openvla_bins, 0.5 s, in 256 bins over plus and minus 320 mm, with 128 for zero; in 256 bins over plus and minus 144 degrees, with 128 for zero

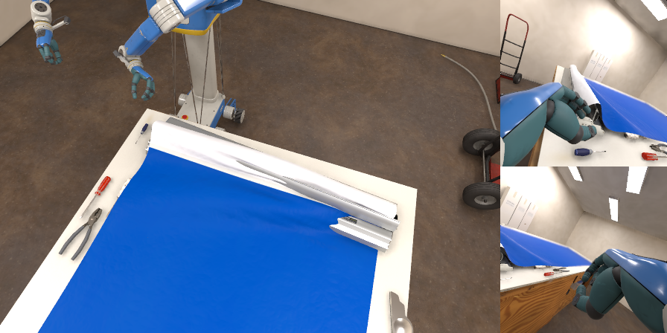R -756 -399 1289, 27 86 43, 4 44 -90, 2, tips 18 34 106, 18 60 108, 7 43 74. L -458 -292 1361, -16 97 -20, -98 -14 14, 25, tips 15 -27 124, 24 -67 125, 6 -67 125. Base. Camera 1161, 4 -52 -85

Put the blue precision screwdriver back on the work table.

128 128 128 128 128 128 6 128 128 128 128 128 128 128 128 128 128 125 126 128 128 128 67 128 128 128 128 128 128 128 128 128 128 128 128
